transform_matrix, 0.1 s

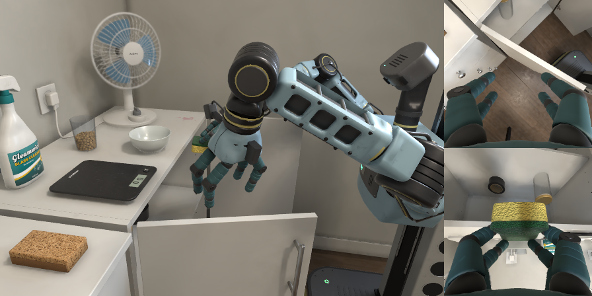R 622 7 892, 76 11 -64, -15 99 0, 44, tips 19 -28 131, 19 32 132, -19 25 131, -19 -24 131. L 499 435 989, 19 -19 -96, -70 -72 0, 72, tips 19 44 131, 19 -44 131, -19 -44 131, -19 44 131. Camera 430 917 1280, 14 -90 -41, -99 -17 2
right matrix: -0.637 -0.149 0.756 0.622 -0.095 0.989 0.115 0.007 -0.765 0.001 -0.644 0.892; gripper: 0.044; thumb: 0.019 -0.028 0.131; index: 0.019 0.032 0.132; middle: -0.019 0.025 0.131; ring: -0.019 -0.024 0.131
left matrix: 0.691 -0.697 0.193 0.499 -0.671 -0.717 -0.189 0.435 0.270 0.001 -0.963 0.989; gripper: 0.072; thumb: 0.019 0.044 0.131; index: 0.019 -0.044 0.131; middle: -0.019 -0.044 0.131; ring: -0.019 0.044 0.131

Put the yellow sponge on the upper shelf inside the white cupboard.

right matrix: -0.637 -0.148 0.756 0.622 -0.095 0.989 0.114 0.007 -0.765 0.001 -0.644 0.859; gripper: 0.028; thumb: 0.019 -0.023 0.131; index: 0.019 0.025 0.131; middle: -0.019 0.024 0.131; ring: -0.019 -0.025 0.131
left matrix: 0.691 -0.697 0.193 0.500 -0.671 -0.717 -0.189 0.435 0.270 0.001 -0.963 0.955; index: 0.019 -0.043 0.132; middle: -0.019 -0.043 0.132; ring: -0.019 0.043 0.132
